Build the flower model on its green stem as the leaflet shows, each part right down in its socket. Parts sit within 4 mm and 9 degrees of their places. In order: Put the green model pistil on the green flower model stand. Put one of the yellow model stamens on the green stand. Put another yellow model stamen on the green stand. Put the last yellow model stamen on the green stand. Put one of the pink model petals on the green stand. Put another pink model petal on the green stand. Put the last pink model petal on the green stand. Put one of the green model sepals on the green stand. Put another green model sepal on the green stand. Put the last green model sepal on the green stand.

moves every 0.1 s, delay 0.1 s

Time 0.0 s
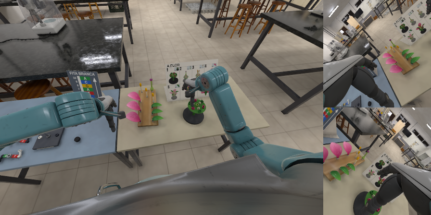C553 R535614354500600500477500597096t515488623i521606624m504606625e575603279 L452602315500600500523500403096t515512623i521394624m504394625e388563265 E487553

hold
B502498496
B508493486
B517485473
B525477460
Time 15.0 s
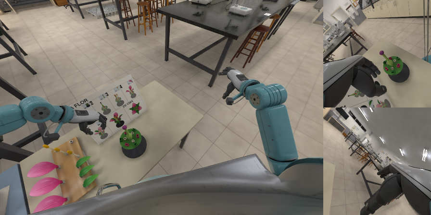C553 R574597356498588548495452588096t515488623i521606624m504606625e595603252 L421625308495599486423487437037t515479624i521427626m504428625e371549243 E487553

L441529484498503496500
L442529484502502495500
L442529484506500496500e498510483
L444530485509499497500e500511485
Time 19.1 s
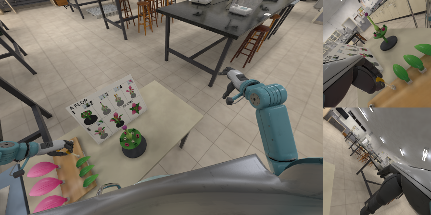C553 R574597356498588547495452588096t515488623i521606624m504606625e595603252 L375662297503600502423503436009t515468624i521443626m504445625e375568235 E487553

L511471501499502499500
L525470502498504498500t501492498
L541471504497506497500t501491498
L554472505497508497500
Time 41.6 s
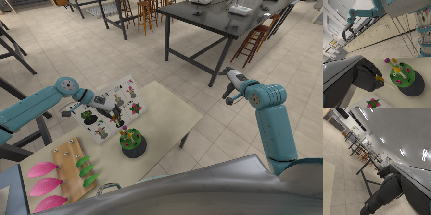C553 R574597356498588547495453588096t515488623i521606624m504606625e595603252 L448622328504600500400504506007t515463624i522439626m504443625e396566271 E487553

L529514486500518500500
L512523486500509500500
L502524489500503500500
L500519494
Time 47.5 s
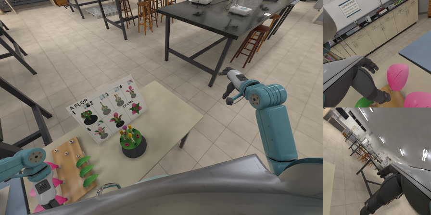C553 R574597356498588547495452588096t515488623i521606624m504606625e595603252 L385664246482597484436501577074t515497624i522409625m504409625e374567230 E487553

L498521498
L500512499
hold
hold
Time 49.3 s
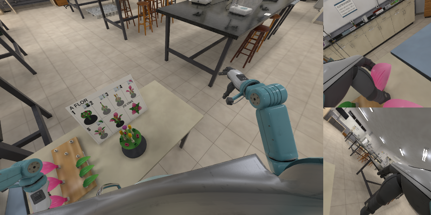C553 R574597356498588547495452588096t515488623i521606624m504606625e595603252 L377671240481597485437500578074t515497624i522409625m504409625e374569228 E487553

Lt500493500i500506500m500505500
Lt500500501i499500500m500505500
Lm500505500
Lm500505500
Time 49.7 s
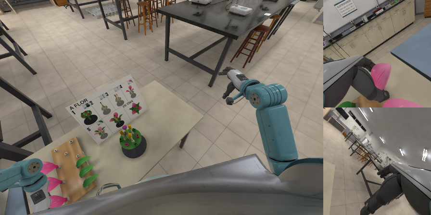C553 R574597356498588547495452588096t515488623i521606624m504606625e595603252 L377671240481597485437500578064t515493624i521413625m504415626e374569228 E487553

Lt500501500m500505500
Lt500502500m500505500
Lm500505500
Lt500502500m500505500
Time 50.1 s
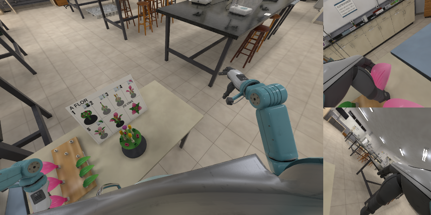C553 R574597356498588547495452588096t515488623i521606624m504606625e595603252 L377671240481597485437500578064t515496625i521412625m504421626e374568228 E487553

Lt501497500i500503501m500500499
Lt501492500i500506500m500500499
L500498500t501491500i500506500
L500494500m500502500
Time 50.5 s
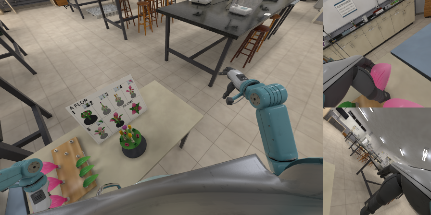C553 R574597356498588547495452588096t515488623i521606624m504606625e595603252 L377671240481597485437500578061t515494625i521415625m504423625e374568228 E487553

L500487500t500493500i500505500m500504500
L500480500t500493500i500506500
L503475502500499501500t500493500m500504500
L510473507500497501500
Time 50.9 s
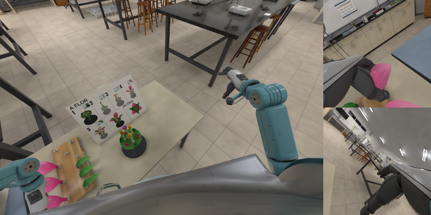C553 R574597356498588548495452588096t515488623i521606624m504606625e595603252 L377665240481597485437499578056t515492624i521417625m504425625e372563225 E487553

L522473515499495500500
L535474524499492500500
L545476530499489500500
L550476534499487500500t500492500i500505500m500504500
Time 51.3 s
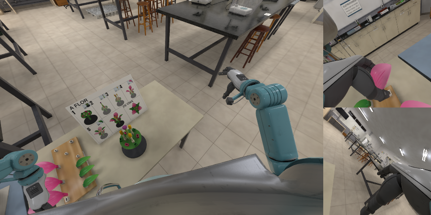C553 R574597356498588548495452588096t515488623i521606624m504606625e595603252 L388654248482597483430499572054t515491624i521418625m504426625e371561226 E487553

L552476534499487500500e505504522
L552476535499487500500
L553476535499487500500
L553476535499487500500
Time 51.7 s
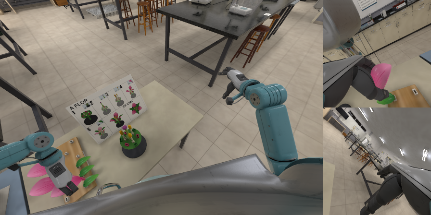C553 R574597356498588548495452588096t515488623i521606624m504606625e595603252 L410644262485596479418500557051t515490624i521420625m504427626e374564236 E487553

L553476535499487500500
L552476535499487500500
L551478535499487500500e517506533
L549480535499488500500e519504534
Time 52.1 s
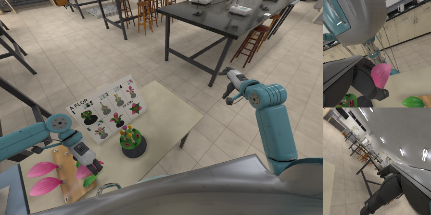C553 R574597356498588547495453588096t515488623i521606624m504606625e595603252 L432633277488596475409500541050t515489624i521420625m504428626e380567249 E487553

L542489535499490500500
L533502534500493500500
L522514530500496500500
L512522525
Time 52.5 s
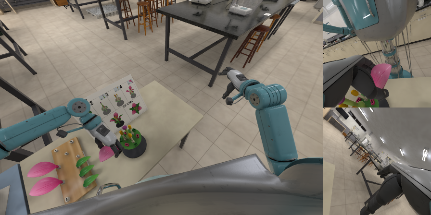C553 R574597356498588547495453588096t515488623i521606624m504606625e595603252 L448631291491596472404500530050t515489624i521420625m504428626e390571262 E487553

L506522518
L503516511
L501509505
L500504501
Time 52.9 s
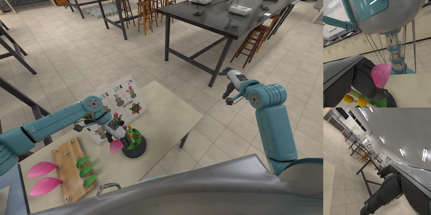C553 R574597356498588547495453588096t515488623i521606624m504606625e595603252 L451638297491595472404500529050t515489625i521420625m504428626e395574265 E487553

hold
hold
hold
L500501500501500501500
L500502499501500502500t499494500i500504500m500503499
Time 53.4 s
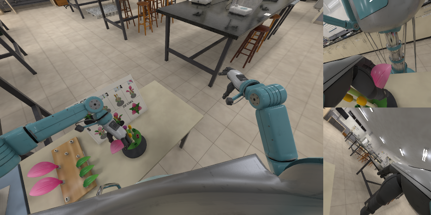C553 R574597356498588547495452588096t515488623i521606624m504606625e595603252 L451639298491596472404500529050t515489625i521420625m504428626e396574265 E487553

L500503499500500503500
L500504500500500503500
L500507500
L500510500
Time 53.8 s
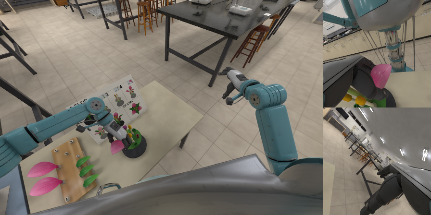C553 R574597356498588547495452588096t515488623i521606624m504606625e595603252 L451641298488595473404496529049t514489625i521421625m504428625e396575266 E487553

L500511499
L500510500
L500506500
hold
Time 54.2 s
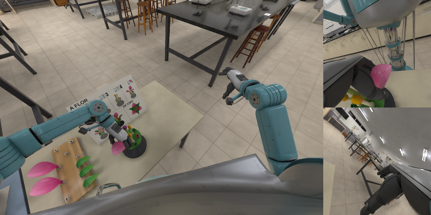C553 R574597356498588547495452588096t515488623i521606624m504606625e595603252 L451645297488595473404496529049t514489625i521421625m504429625e398576266 E487553

hold
hold
hold
hold
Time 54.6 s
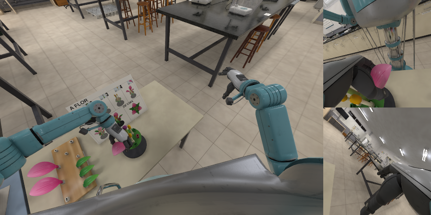C553 R574597356498588548495452588096t515488623i521606624m504606625e595603252 L451645297488595473404496529049t514489625i521421625m504429625e398576266 E487553

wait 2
Lt501494500m500501500
Lt501496500i500502500
Lt500499500i500501500m500501500
Lt500501500i500499500m500499500
Lt500501500i500498500m500498500
Lt500502500i500498500m500498500
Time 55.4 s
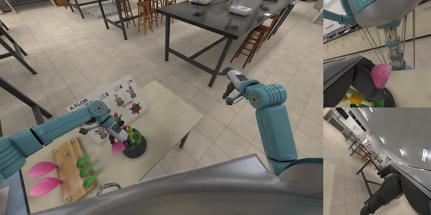C553 R574597356498588547495452588096t515488623i521606624m504606625e595603252 L451645297488595473404496529053t514491625i521419625m504427625e398576266 E487553

Lt500502500i500498500m500497500
Lt500507500i500493500m500491500
Lt500513500i500487500m500482500
Lt501516499i500484500m500479500
Lm500483500
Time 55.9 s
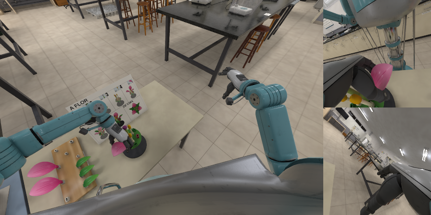C553 R574597356498588547495452588096t515488623i521606624m504606625e595603252 L451645297488595473404496529068t514498625i521412626m504417626e398576266 E487553

Lt501503500
Lt500498501
L500499500
L500495500
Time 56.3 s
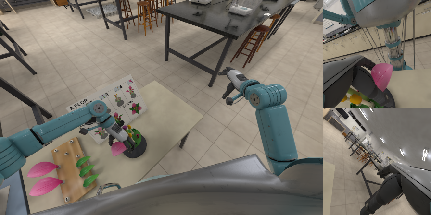C553 R574597356498588547495452588096t515488623i521606624m504606625e595603252 L451645297488595473404496529092t515507624i521401625m504401626e398576266 E487553

L499488500
L498478497
L496469494501499500500e483484496
L491465490501496501500
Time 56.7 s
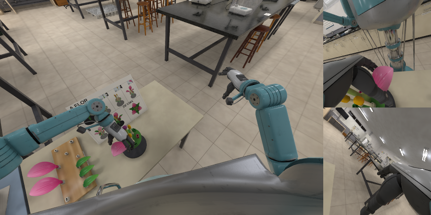C553 R574597356498588547495452588096t515488623i521606624m504606625e595603252 L451638297488596473404496529090t515505625i521400625m504401626e393572264 E487553

L482467489502490502500
L469477490504481504500
L458489493506472506500
L454500495506465507500
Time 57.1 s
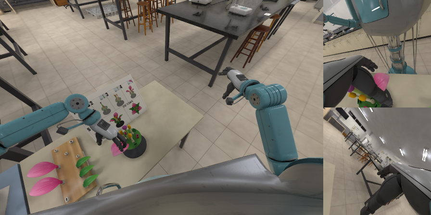C553 R574597356498588548495452588096t515488623i521606624m504606625e595603252 L441627293488596476401490509090t515505625i521400625m504401626e380564251 E487553

L455507498506461507500
L457511502505460507500
L457514505505460506500
L456517506504459506500
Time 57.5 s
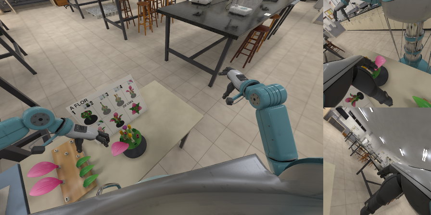C553 R574597356498588548495452588096t515488623i521606624m504606625e595603252 L425629292491597478410483460090t515505625i521400625m504401626e372560237 E487553

L453518505504459506500
L449519502504460506500
L445520498504460507500
L442520493504460508500
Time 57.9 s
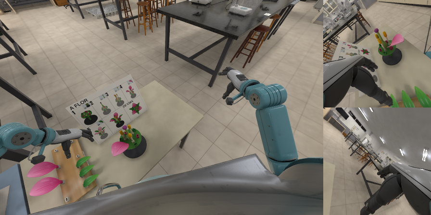C553 R574597356498588548495452588096t515488623i521606624m504606625e595603252 L402638294496598480455480413090t515505625i521400625m504401626e369554222 E487553

L441520489504460508500
L441521486505460510500
L443523485505461512500
L445523485505462514500
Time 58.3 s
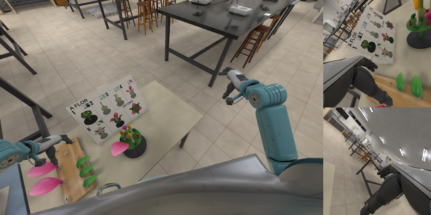C553 R574597356498588548495452588096t515488623i521606624m504606625e595603252 L378646289494598483513484402090t515505625i521400625m504401626e368553216 E487553

L450526487505464514500e504516504
L459531490505470513500
R500500500 L470536493504479511500
L482540494502488507500
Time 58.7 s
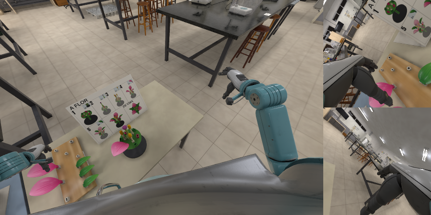C553 R574597356498588547495453588096t515488623i521606624m504606625e595603252 L358658284484598485557497418090t515505625i521401625m504401626e371562218 E487553

L492538496
L498529498
L499517499
L499507500
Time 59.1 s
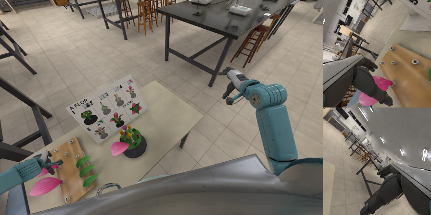C553 R574597356498588547495452588096t515488623i521606624m504606625e595603252 L354671283481597485563500422090t515505625i521401625m504401626e375571221 E487553

L500502500
hold
hold
L498500498t500499500i500504500m500503500
L495499495t500493500i500505500m500504500
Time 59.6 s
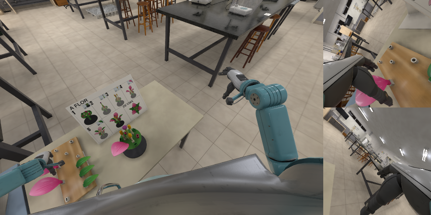C553 R574597356498588547495452588096t515488623i521606624m504606625e595603252 L354672283481597485563500422090t515505625i521401625m504401626e375571221 E487553

L491499493t500498500i500505500m500504500
L490499492t500498499i500504500m500504500
L490499492t500499499i500503500m500504500
L491499492500499500500
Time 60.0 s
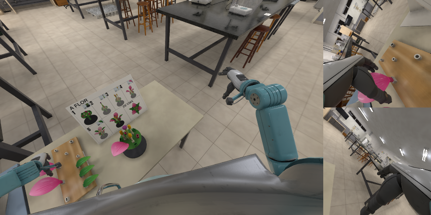C553 R574597356498588547495452588096t515488623i521606624m504606625e595603252 L350672280481597485563500422080t515501625i521407625m504406626e374570219 E487553

L492499493t499500500m500500499
L493500494t500495501i500504501m500502500
Lt500492501i500506501m500503500
L499500499i500505500
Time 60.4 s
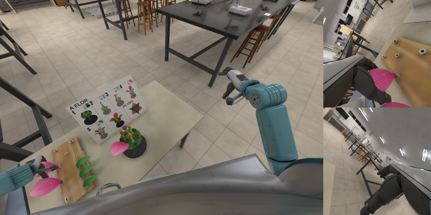C553 R574597356498588547495452588096t515488623i521606624m504606625e595603252 L347672277481597485564500423074t515498625i521410626m504408625e374569218 E487553

Lt500495500i500504500
Lt500496500m500502500
Lt500498500
Lt500497500i500504500m500502500
Lt500496500
L500498500t500495500i500505500m500502500
L500494500t500495500i500505500m500502500
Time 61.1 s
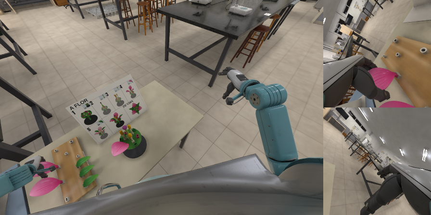C553 R574597356498588547495452588096t515488623i521606624m504606625e595603252 L347672277481597485563500423065t515493625i521414626m504412625e374569218 E487553

L500486500t500495500i500505500m500503500
L500478500t500495500i500506500
L503471502500504500500t500494500m500503500
L509466505500510500500i500506500
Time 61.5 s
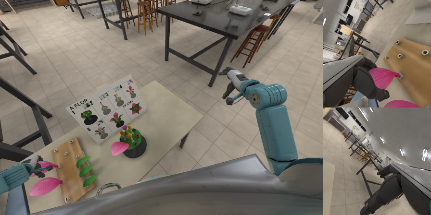C553 R574597356498588548495452588096t515488623i521606624m504606625e595603252 L347666277481597485563500423061t515491625i521416626m504415625e372565217 E487553

L520461511500518500500
L533458516499528500500t501493499i499506499m500502499
L543459518499535500500
L550463517500539500500i499506500m500502500
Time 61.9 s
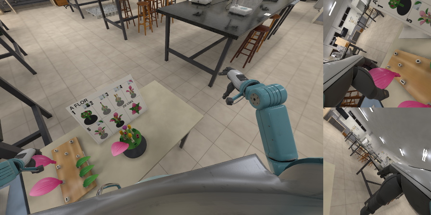C553 R574597356498588548495452588096t515488623i521606624m504606625e595603252 L357648282477597491536500407056t515489624i521418625m504418625e368550211 E487553

L554467515500541500500
L557471514500541500500
L557474513500540500500
L557477513500540500500
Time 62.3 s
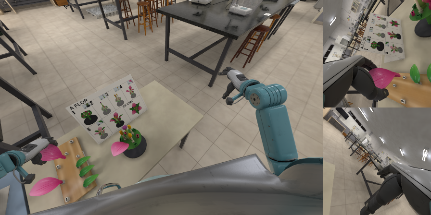C553 R574597356498588548495452588096t515488623i521606624m504606625e595603252 L380635289475597505479500402054t515488624i521419626m504419625e367544209 E487553

L556479512500539500500
L555480512500539499500t500493500i500508499m500503499
L555482512500539499500
L555483513501540500500e501515527
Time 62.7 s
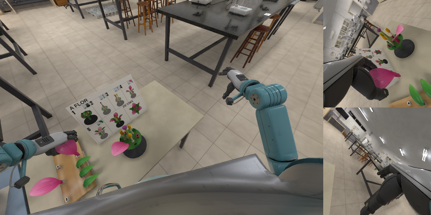C553 R574597356498588548495452588096t515488623i521606624m504606625e595603252 L403626295481597518430499428052t515487624i521420625m504421625e367547214 E487553

L555484514501541500500
L555484515501541500500
L556485514500541499500
L556484513500541499500
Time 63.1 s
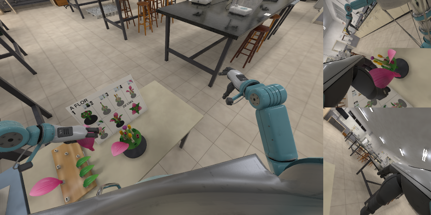C553 R574597356498588547495452588096t515488623i521606624m504606625e595603252 L424620300492596526404499472050t515487624i521421625m504422624e368553225 E487553

L555484513500541500500
L555486513501541500500
L555489514501540500500e536512564
L554494515500540500500e545508564
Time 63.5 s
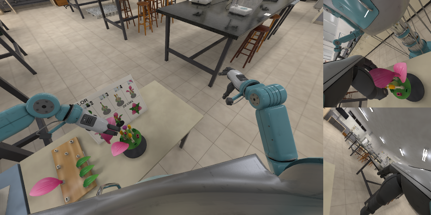C553 R574597356498588547495453588096t515488623i521606624m504606625e595603252 L451613306511596526407500538050t515486624i521421625m504422624e381563256 E487553

L552501517500540500500e554506562
L550510520500539499500e562506556
L545519522501537499500e568505548
L537527523501533500500
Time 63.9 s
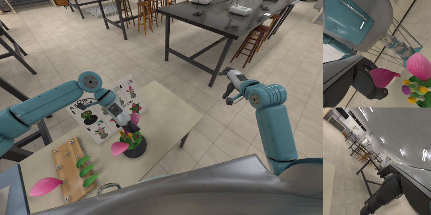C553 R574597356498588547495453588096t515488623i521606624m504606625e595603252 L470614312522596517438501578050t515486624i521421625m504422624e399565275 E487553

L525533521501527500500
L507537514501518500500
L492537507501511500500
L481534500
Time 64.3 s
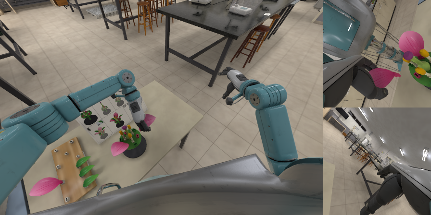C553 R574597356498588547495453588096t515488623i521606624m504606625e595603252 L480628320528596506475501597050t515486624i521421625m504422624e426568286 E487553

L480527497
L486520497
L493512499
hold
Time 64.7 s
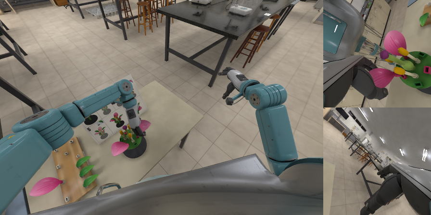C553 R574597356498588548495452588096t515488623i521606624m504606625e595603252 L474638320528596506477500597050t515486624i521421625m504422624e425571284 E487553

hold
hold
L500500500500500499500
L501501501499500498500
L501503501498499497500
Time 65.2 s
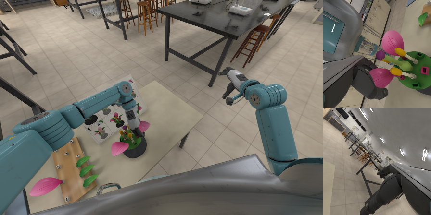C553 R574597356498588547495452588096t515488623i521606624m504606625e595603252 L474640319529596506477500597049t515486624i521421625m504422624e425572284 E487553

L501504501498499497500
L500507500
L500510500500500499500
L500512500
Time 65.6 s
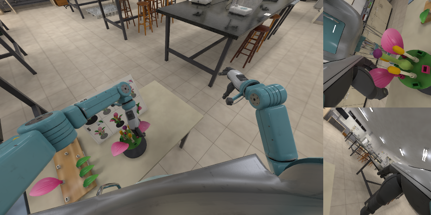C553 R574597356498588547495452588096t515488623i521606624m504606625e595603252 L474641320532595505476503597049t515486624i521421625m504422624e427573284 E487553

L500511500
hold
L500502500
hold
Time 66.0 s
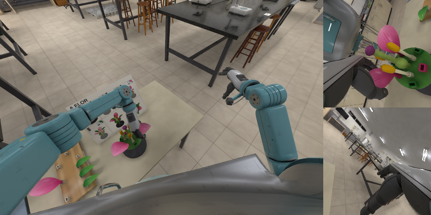C553 R574597356498588547495452588096t515488623i521606624m504606625e595603252 L474645320532595505476503597049t515486624i521421625m504422624e430574283 E487553

hold
Lt500497500i500503500
Lt501500500i500500501
Lt500501500i500499500m500499500
Lt500502500i500499500m500498500
Lt500502500i500499499m500497500
Lt500502500i500498500m500496500
Lt500508500i500491500m500491500
Lt500516500i500484500m500486501
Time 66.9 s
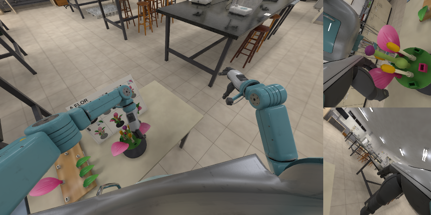C553 R574597356498588547495452588096t515488623i521606624m504606625e595603252 L474645320532595505476503597058t515490624i521417625m504418624e430574283 E487553

Lt500517500i500484500m500484501
Lt500510500i500491500
Lt500502500
hold
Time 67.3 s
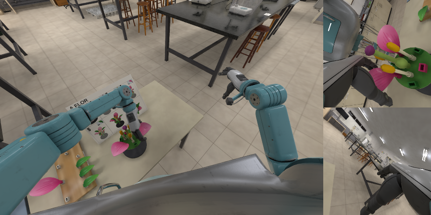C553 R574597356498588547495452588096t515488623i521606624m504606625e595603252 L474645320532595505476503597091t515507624i521400625m504401625e430574283 E487553

L500498500
L500494500
L501486500
L503478500e488490503
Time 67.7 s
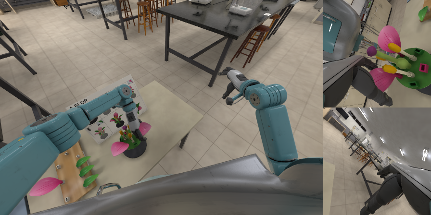C553 R574597356498588547495452588096t515488623i521606624m504606625e595603252 L474643320532595505476503597090t515506624i521400625m504401625e428574283 E487553

L507471499
L512467497
L514469489
L514478475
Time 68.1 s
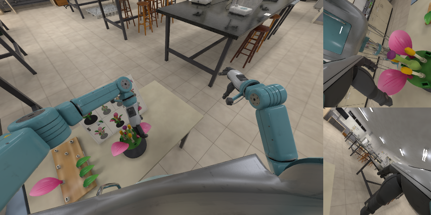C553 R574597356498588547495452588096t515488623i521606624m504606625e595603252 L478630318532595505476503597090t515506624i521400625m504401625e422569284 E487553

L512488468
L509495471
L505499481e489502495
L502500492
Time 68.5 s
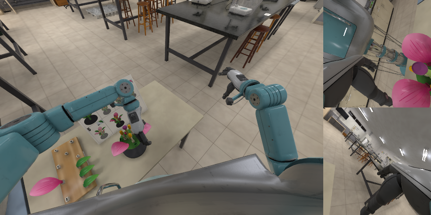C553 R574597356498588548495452588096t515488623i521606624m504606625e595603252 L482627307532595505476503597090t515506624i521400625m504401625e416571281 E487553

hold
hold
hold
B499500501
B495498510
